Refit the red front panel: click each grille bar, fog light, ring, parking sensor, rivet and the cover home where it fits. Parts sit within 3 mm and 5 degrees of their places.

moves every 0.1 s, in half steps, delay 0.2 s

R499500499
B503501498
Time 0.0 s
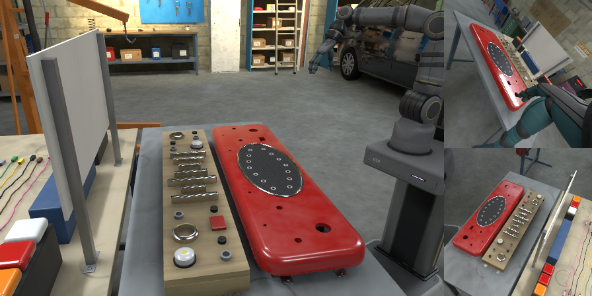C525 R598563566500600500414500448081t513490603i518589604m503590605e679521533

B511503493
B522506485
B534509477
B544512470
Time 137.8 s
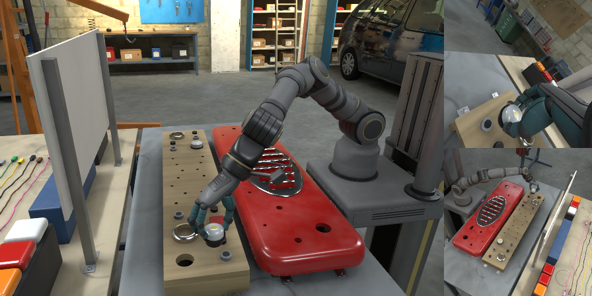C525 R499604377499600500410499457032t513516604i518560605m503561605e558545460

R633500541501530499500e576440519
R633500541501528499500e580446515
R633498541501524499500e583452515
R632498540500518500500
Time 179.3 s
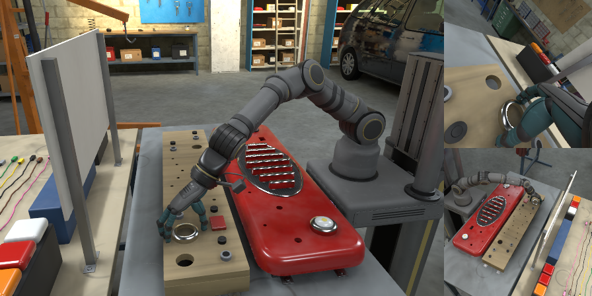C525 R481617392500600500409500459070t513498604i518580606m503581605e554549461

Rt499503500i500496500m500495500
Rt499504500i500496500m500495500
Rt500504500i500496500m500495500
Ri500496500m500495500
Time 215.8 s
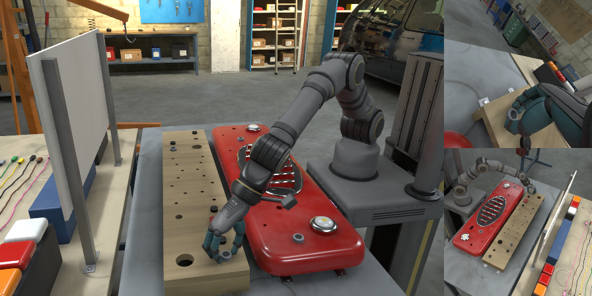C525 R502617375499600500414499449023t513521604i518557606m503555605e572541445

Rt500499500i500492499m500500499
Rt500504499i499496499m500498499
Rt500510497i499494497m500497498
Rt501516496i499492497m500495499
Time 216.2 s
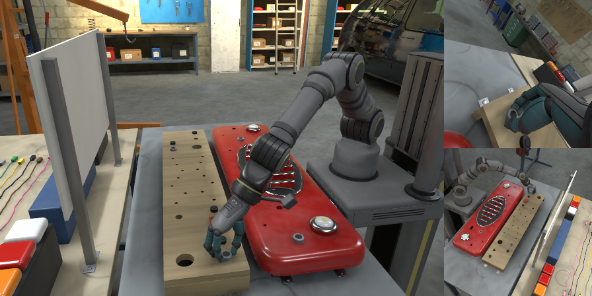C525 R502617375499600500414499449018t513522605i518553606m503552606e572541445

Rt501516496i499491497
Rm500495498
hold
hold
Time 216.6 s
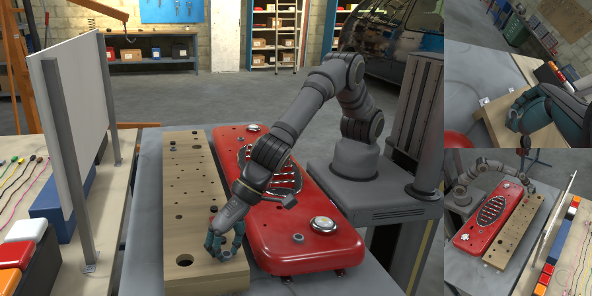C525 R503617375500600500414500449016t513523605i518552606m503552605e572541445

R499492501
R499480501
R497466503
R500454503t501510497i500493498m501496499
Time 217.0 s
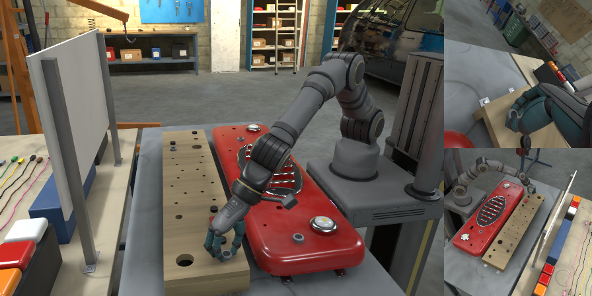C525 R503617375500600500414500449016t513523605i517552606m503551605e572541445

R504450510
R514450520500502500500
R534458542500508500500
R555468566500516500500
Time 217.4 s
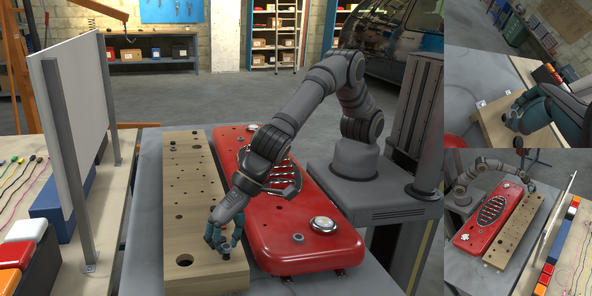C525 R503610375500600500414500449016t513523605i518552606m503552606e574538448

R572480584500526500500
R578490594501536499500t501512497m500495498
R581496597501542499500t501513496i499492497
R580500598501542499500t501515496i499491497
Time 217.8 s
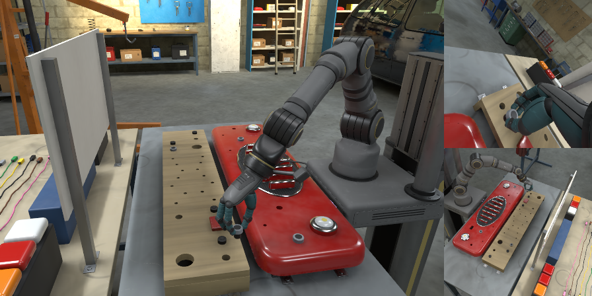C525 R511605385499600500410499457016t513523604i518552606m503552606e584529455

R581500600501538499500
R580500598501530499500t501514496m501494497
R573500588501520499500
R563500575
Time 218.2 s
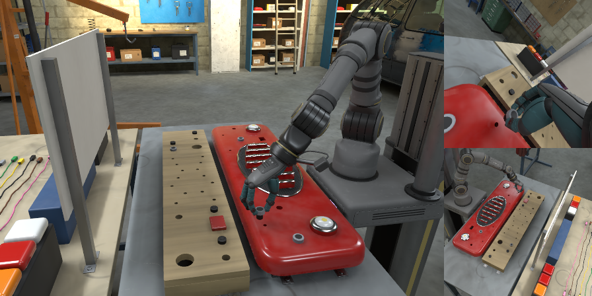C525 R523605398500600500403500475016t513524604i518552605m503552606e593524462

R545502556
R529504536
R514504520
R505504509
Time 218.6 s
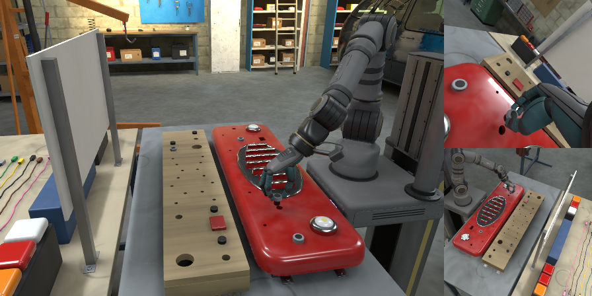C525 R534605412500600500401500483016t513523604i518552605m504551605e601521474

hold
hold
hold
hold
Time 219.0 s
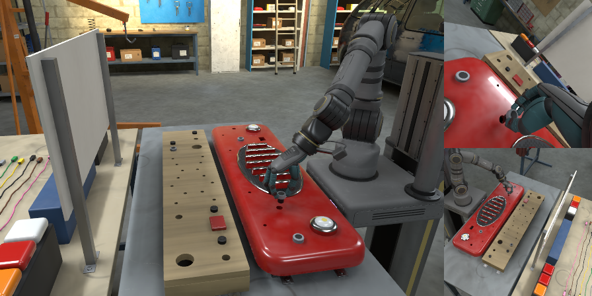C525 R536606413500600500401500483016t513523604i518552605m504551605e602521475

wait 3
R496504501
R496508501
R496512501
R496514501
R496514501
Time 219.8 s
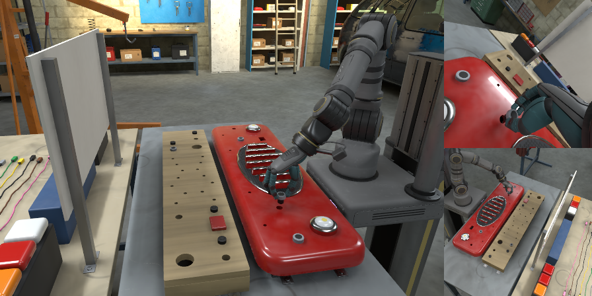C525 R535606413500600501401500483016t513523604i518552605m504551605e602521475

R496516501
R499516501
R499516501
R499514501
